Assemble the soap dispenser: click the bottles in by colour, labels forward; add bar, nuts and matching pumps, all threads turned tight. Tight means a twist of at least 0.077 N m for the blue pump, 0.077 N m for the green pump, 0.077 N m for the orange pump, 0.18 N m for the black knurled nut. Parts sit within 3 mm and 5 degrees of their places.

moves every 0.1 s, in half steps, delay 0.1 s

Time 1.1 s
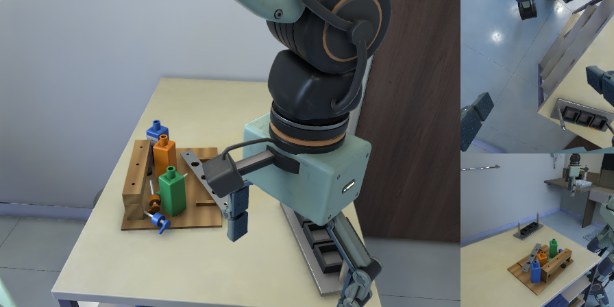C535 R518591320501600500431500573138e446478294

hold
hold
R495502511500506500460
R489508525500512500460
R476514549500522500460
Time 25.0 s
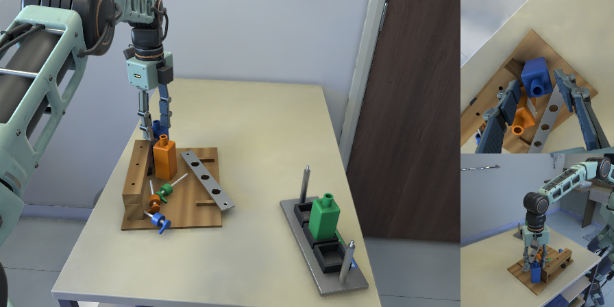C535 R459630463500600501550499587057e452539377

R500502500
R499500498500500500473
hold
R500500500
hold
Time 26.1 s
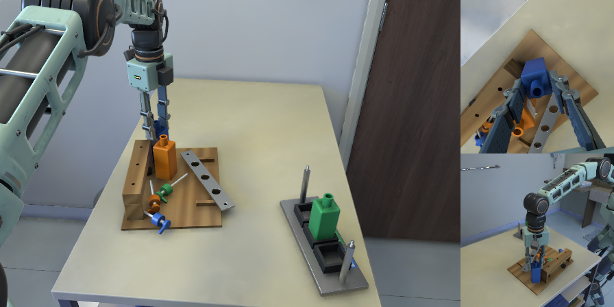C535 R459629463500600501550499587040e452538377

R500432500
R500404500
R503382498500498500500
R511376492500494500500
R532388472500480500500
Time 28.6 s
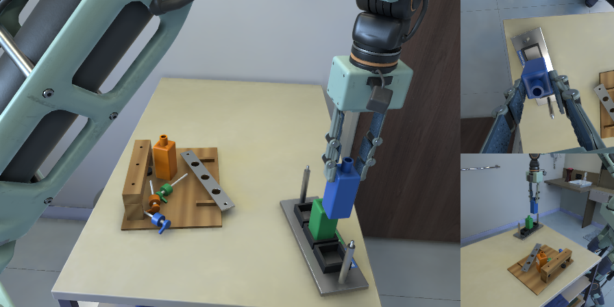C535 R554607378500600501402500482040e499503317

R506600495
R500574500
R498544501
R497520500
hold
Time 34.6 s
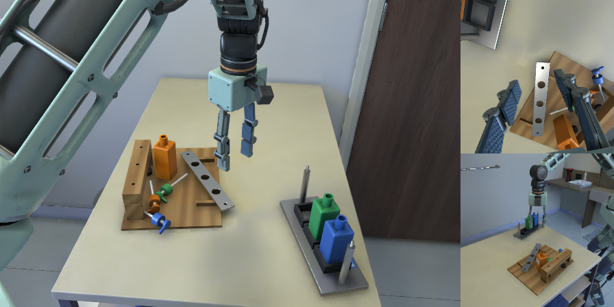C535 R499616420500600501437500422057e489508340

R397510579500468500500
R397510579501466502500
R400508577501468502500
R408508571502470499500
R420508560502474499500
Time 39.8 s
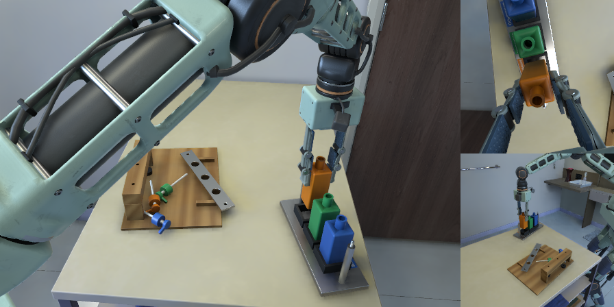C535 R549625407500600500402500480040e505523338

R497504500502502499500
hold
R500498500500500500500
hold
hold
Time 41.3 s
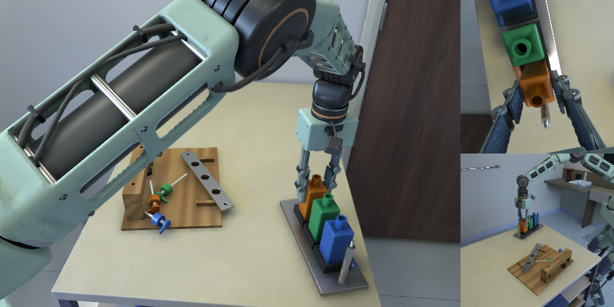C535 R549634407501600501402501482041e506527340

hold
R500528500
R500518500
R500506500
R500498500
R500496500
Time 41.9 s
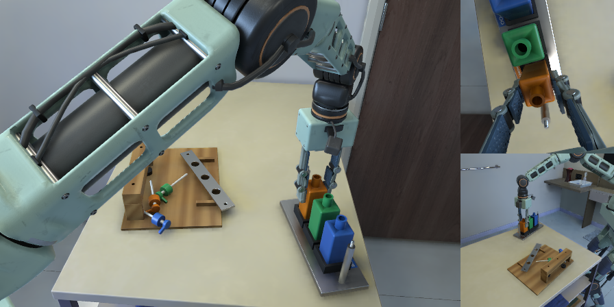C535 R549634407501600501402501482041e506526340

hold
hold
R500496500500500500513
hold
hold
hold
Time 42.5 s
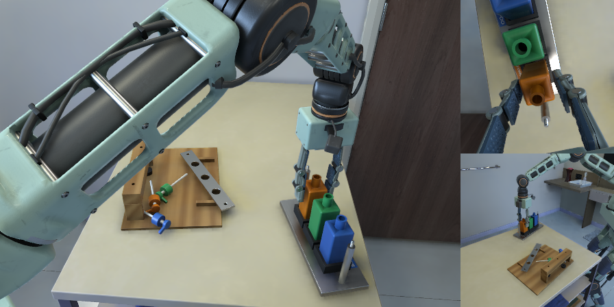C535 R549633407501600501402501482054e506525339

hold
hold
R500486500
R500468500
R500444500500498500500
R498426501
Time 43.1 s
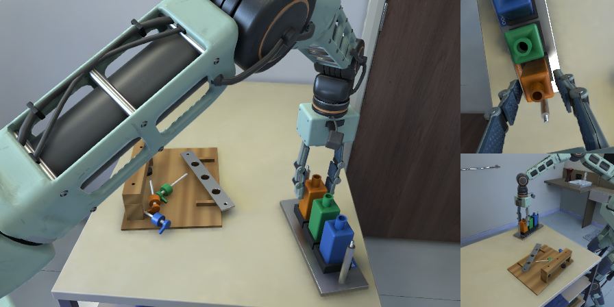C535 R549626407501600501402501481054e505522338

R486420508500494500500
R468428518500488500493
R438464534498486501500e479482508
R413506547498486501500
R399538555498486501500
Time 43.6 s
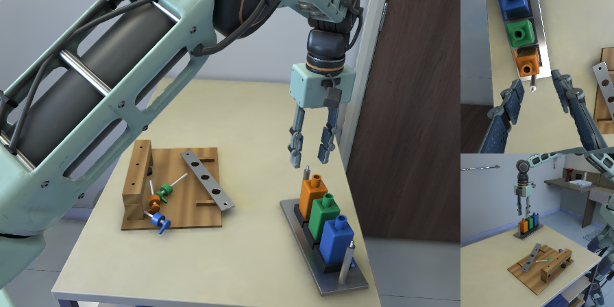C535 R539613412500600501404501473047e499516339

R398550556500488500500
R398556553500488500500
R401556554500488500500
R399554555500488500500
R399554555500488500500
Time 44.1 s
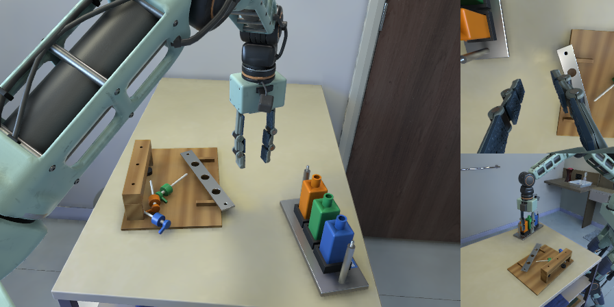C535 R512627427500600500408500462047e490520352

R407548549501490502500
R422542542503492500500
R443530531503494500500
R465518520500496500500
R486508508
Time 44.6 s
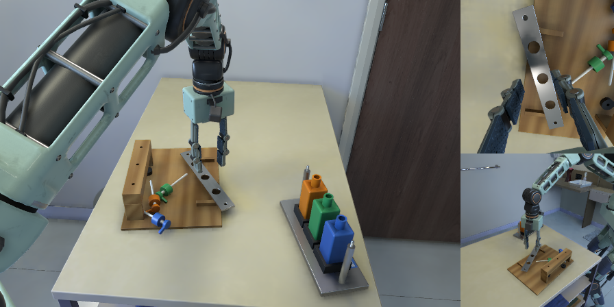C535 R491638438500600500411501455047e483527362

hold
hold
hold
R500516500
R498534501
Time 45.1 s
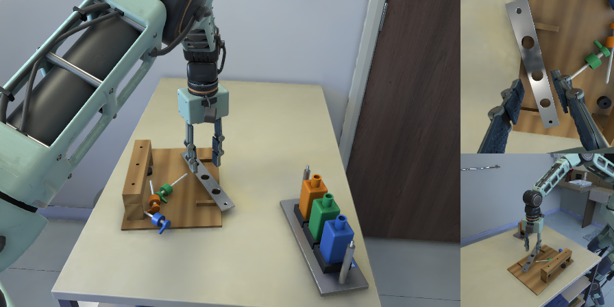C535 R490639439500600500411500454047e483527362

R500544503
R501538502
R502522499
hold
hold
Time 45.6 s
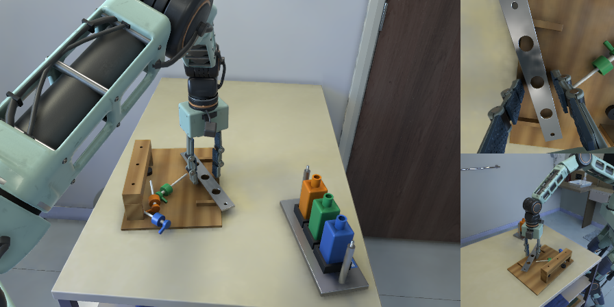C535 R490647439500600500411500454047e483532364

R500500500501500502475
R500500500
hold
hold
hold
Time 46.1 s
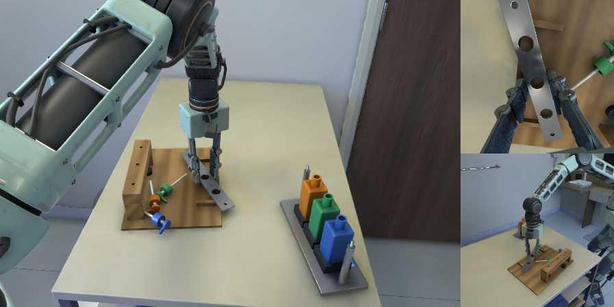C535 R490647439500600501411500454034e484532364

hold
hold
hold
R500484500
R503464498
R519438486500504500500e509462471
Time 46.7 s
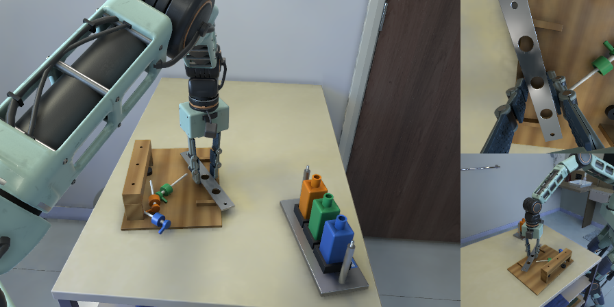C535 R490645439500600501411500454033e484529363

R539422469500510500500e518450457
R569426448500512500500
R591442432498512501500
R602458422498512501500
R603462421498512501500
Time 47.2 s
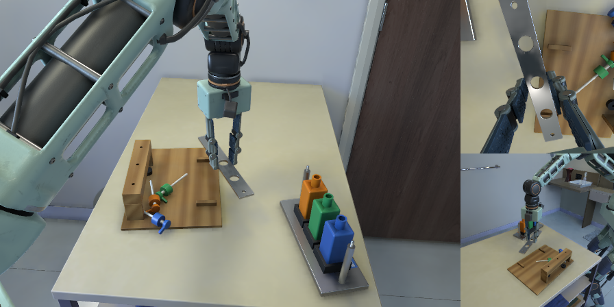C535 R510627424500600501407500464033e491516348

R602464422499512498500
R604464423499512498500
R606464421500512500500
R605464420498512501500
R598472424497512500500
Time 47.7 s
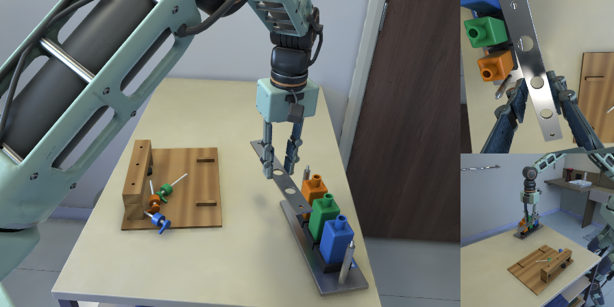C535 R535618405500600501404500473033e499511332

R585484437499512498500
R557502456500510500500
R532516477500506500500
R513518491
R503508498
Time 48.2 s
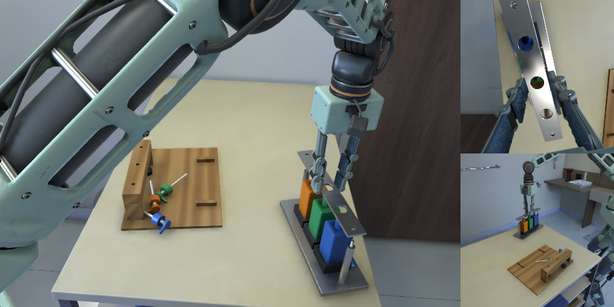C535 R552617392499600501402500481033e504512327

R500502500
hold
hold
hold
R497508500
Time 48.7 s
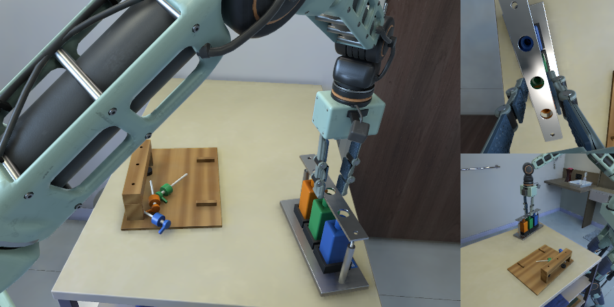C535 R552618392500600501402500481033e504512327

R497516500500500497500
R500522500
R500522500e512512499
R500524500e512512499
R500522500
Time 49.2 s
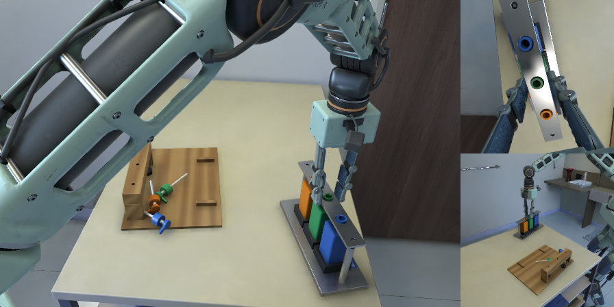C535 R552624392501600501402501481033e505514328

hold
R500504500
hold
hold
R500502500500500500511
hold
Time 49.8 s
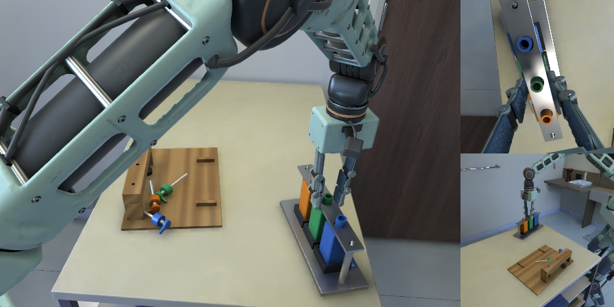C535 R552625392501600501402501481033e506515328

hold
hold
hold
hold
R502486499
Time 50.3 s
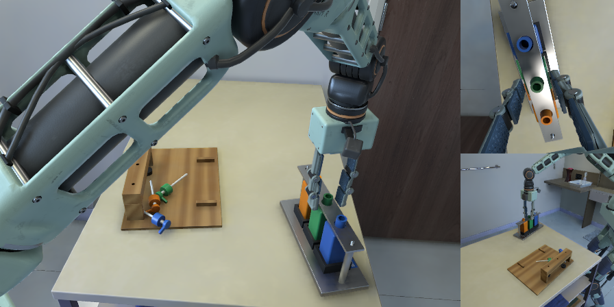C535 R552625392501600501402501481045e506515328

R500468500
R496440501500492500500
R486422505500482500500
R457422511500470500500
R422440519499462498489
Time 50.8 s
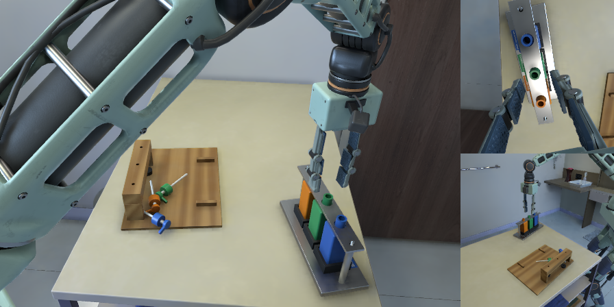C535 R545608394501600501406502466045e500508325

R395472526499460498500
R382496531499462498500
R377510531499466498500
R376512533499466498500
R379512530499466498500
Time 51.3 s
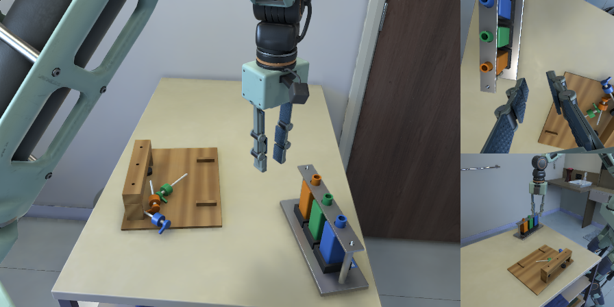C535 R513608402504600501423504436034e488498326

R379512530499466498500
R379512530499466498500
R379512530499466498500
R379512530499468498500e475502530
R379510530499468498500
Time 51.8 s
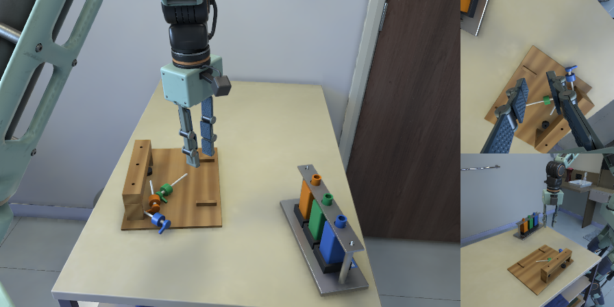C535 R483611410506600501445504417034e479496333

R382512531498466497500
R380514532498466497500
R379518530498466497500
R385530528497464492500
R406560523496460484500
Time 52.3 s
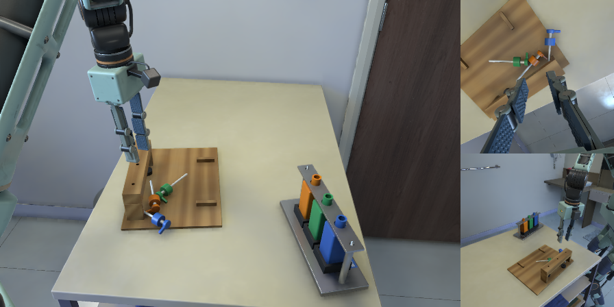C535 R451616418511599501474504403034e468501347

R434588518495460476500
R465594510496466474500
R490586503497474475500
R502562499499482481500
R503538500499490488500
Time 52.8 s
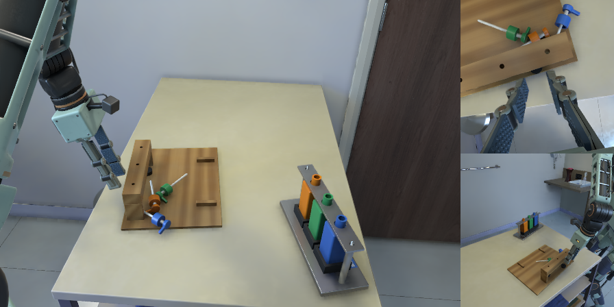C535 R442638421532595502503501400034e455513363

R502518499
hold
R502500499500500500500
hold
hold
R503508500
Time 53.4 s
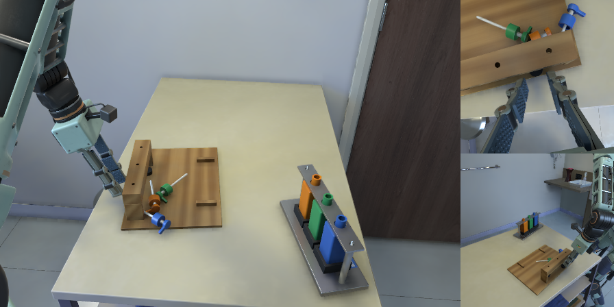C535 R442640421534594502505500400034e453515365

R506516501
R511530502
R516538501
R513534501500498500500
R507522500e507514507
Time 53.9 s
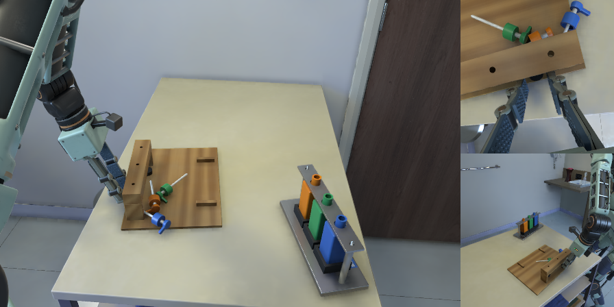C535 R445647421534594502505500400034e454519368

R503510500e508508504
hold
hold
R500500500500500500481
hold
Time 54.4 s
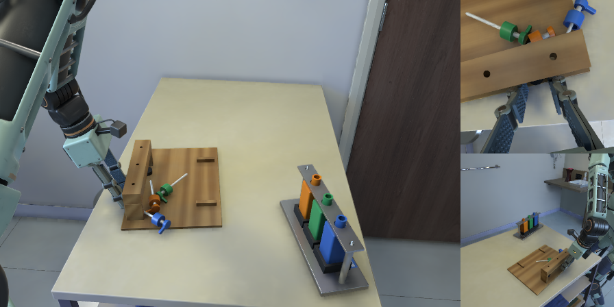C535 R445649421534594502505500400033e455520368

hold
hold
hold
hold
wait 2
R494488499
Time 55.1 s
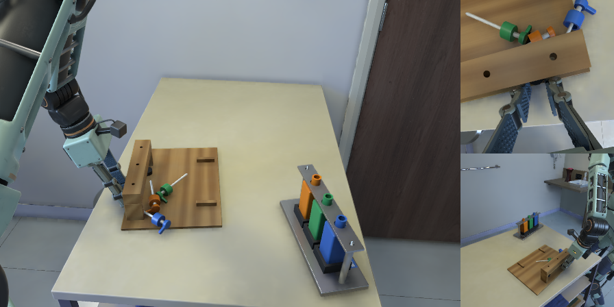C535 R445649421534594502505500400024e455520368

R487472499
R477450499
R474434499502500499500
R478440496509500496500
R484458494516498496500
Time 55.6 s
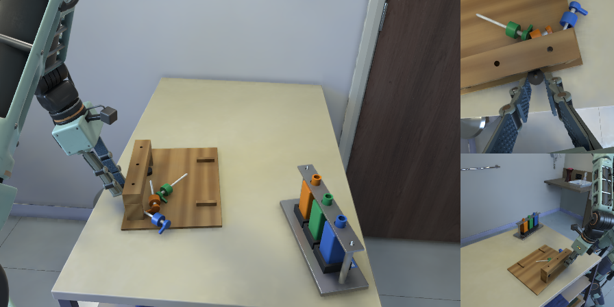C535 R441637421534594504505502400024e453512363

R492472496523496498500
R499480496522496506500
R506488498501498526500
R510490503480500544500
R511484509472500547500
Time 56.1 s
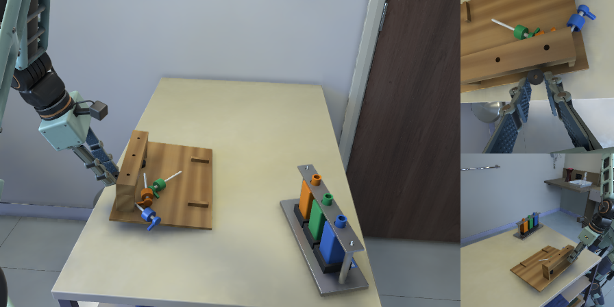C535 R440632419524596514506513401024e461505355

R515474507476500539500
R527458503486496522500
R552452500496494505500
R585460498503490493500
R613474496505486489500e538486458
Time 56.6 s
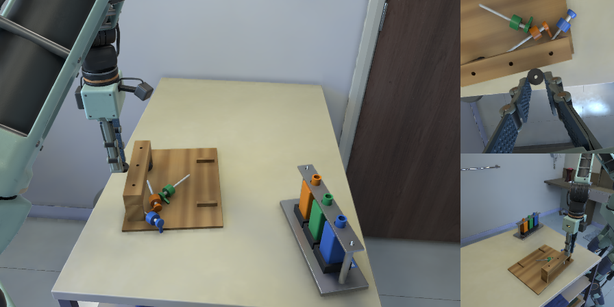C535 R449622421502600501508501400024e476506349

R627484495505486489500
R628488497503486488500
R626490498505484487500
R626492498505484487500
R628490497505486487500
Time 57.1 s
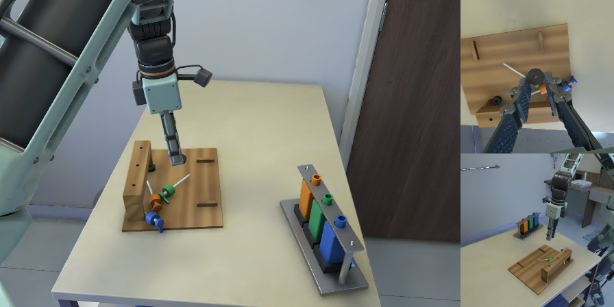C535 R483618419512599507523504403024e487505339

R631490497504486485500
R628490497502486486500
R627490495502486486500
R627492495502484486500
R625492496502484486500
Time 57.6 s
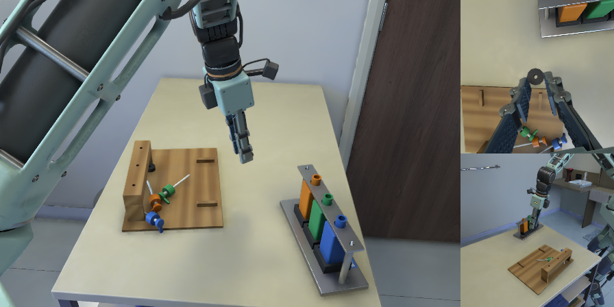C535 R518615418523597511536503407024e495507332

R616498498502488486500
R599508498503490488500
R563518499501492492500
R533522498502496496500
R510516500e512510499
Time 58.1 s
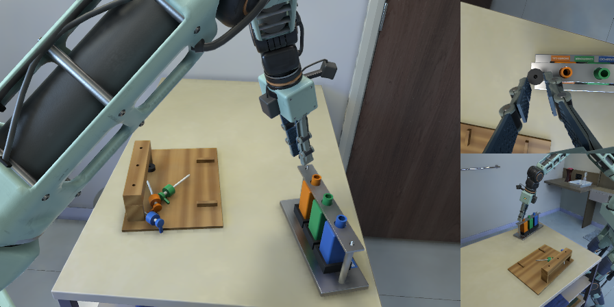C535 R543618417530594516546500411024e502512330

R500510500
hold
hold
hold
hold
hold
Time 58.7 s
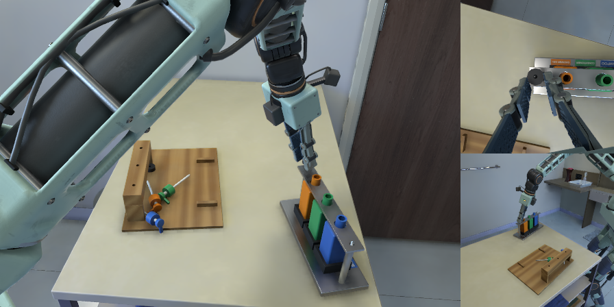C535 R543619417530594516546500411024e503513330

R500502500
R502504499
hold
R500502500
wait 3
R499500498
hold
hold
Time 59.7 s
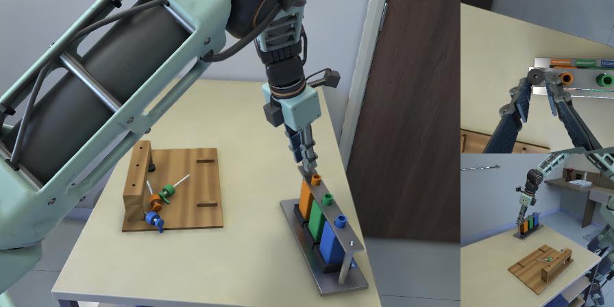C535 R543620417530594516546500411024e503513330

hold
R500504500
R500506500
R500510500
R498512501
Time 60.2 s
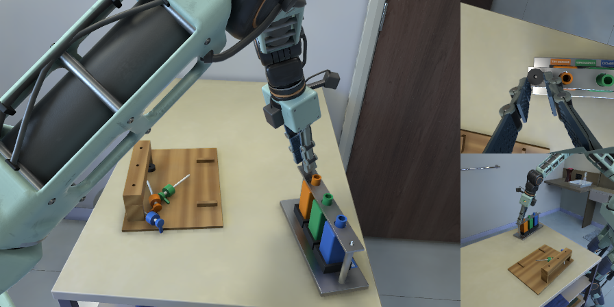C535 R543621417530594516546500411024e503514330

R498508501
hold
hold
R500506500500500500511
hold
hold
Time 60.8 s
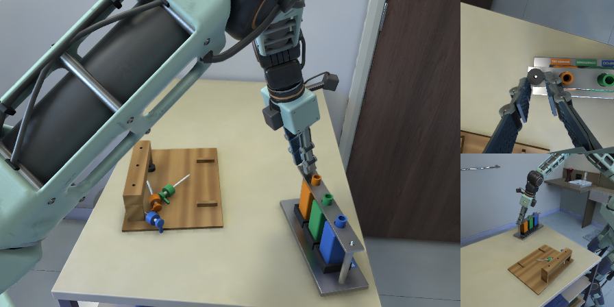C535 R543622417531594516546500411031e503514331

hold
hold
hold
R497490500
R496480498498502504500
R503476500494510516500
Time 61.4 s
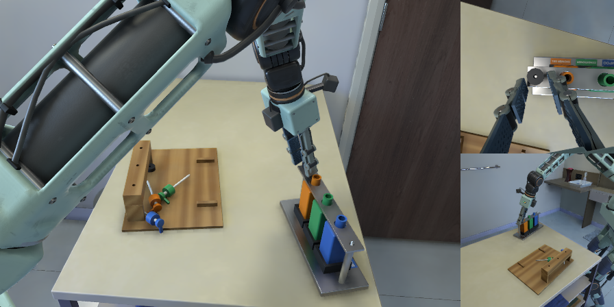C535 R543621417530594516546500411035e503513330

R512478506491518526504
R519480509487524534500
R517480510485526538500
R510486507488522531500
R505492504491514519500
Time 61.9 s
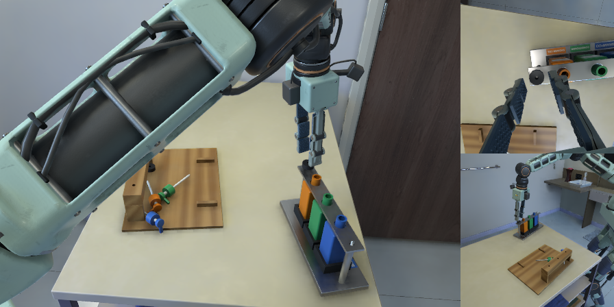C535 R546615418503600502526501404039e509528338

hold
hold
hold
R503500500
hold
